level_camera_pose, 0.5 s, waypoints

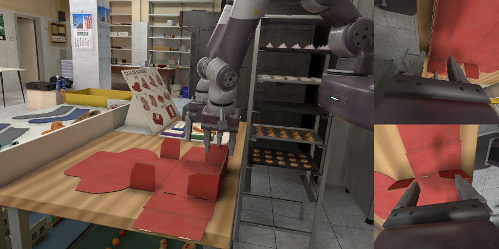R 65 264 854, 1 100 0, 97 -1 -25, 88. L 102 253 740, 7 94 33, -97 -1 24, 56. Base. Camera 347, 1 25 97, 100 -4 0
R516566463501600500597499475088 L525563435507594533403499524056 B500500500

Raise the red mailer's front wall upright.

R516567463500600500597500475088 L523580435508594532403500525056
